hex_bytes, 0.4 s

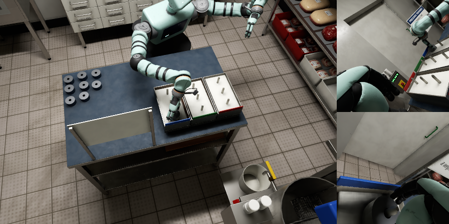R 34 1125 641, 0 100 0, -51 0 -86, 64, tips 13 1 104, 18 77 106, 3 78 105. L 438 959 1050, -13 90 -41, 29 44 85, 24, tips 12 -21 105, 18 -57 105, 4 -57 105. Base. Camera 2075, 0 87 50, 100 0 0

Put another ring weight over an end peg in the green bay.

7C6826668800800800344800800800800800800800800800800800800800800800B4F800800800800800800800800800800800800
